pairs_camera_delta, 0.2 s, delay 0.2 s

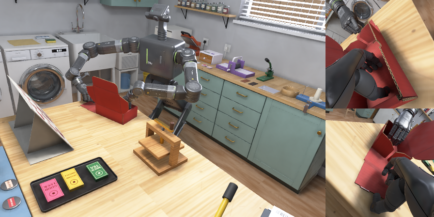R -476 -34 1589, 7 93 36, 85 13 -51, 30, tips 16 16 107, 16 77 108, 7 44 74, -10 40 66, -21 39 60. L -245 30 1479, -15 92 37, 85 31 -42, 52, tips 15 -13 124, 21 -80 126, 4 -80 125, -13 -81 121, -28 -83 109. Base. Camera 1522, 10 -88 -46

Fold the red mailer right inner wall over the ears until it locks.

R: position x=+7 y=-8 z=-9 rotation rx=+0.0 ry=+0.0 rz=-0.3 grip=-1 thumb thumb_x=+0 thumb_y=+1 thumb_z=+0 index index_x=+0 index_y=+0 index_z=+0 middle middle_x=+0 middle_y=+0 middle_z=+1 ring ring_x=+0 ring_y=+0 ring_z=+1 little little_x=+0 little_y=+0 little_z=+1 | L: position x=+0 y=+11 z=+6 rotation rx=-0.8 ry=+0.7 rz=-1.5 grip=+6 thumb thumb_x=+0 thumb_y=+0 thumb_z=+0 index index_x=+0 index_y=-11 index_z=+0 middle middle_x=+0 middle_y=+0 middle_z=+0 ring ring_x=+0 ring_y=+0 ring_z=+0 little little_x=+0 little_y=+0 little_z=+0 | base forward=+0 left=+0 turn_left=+0.0
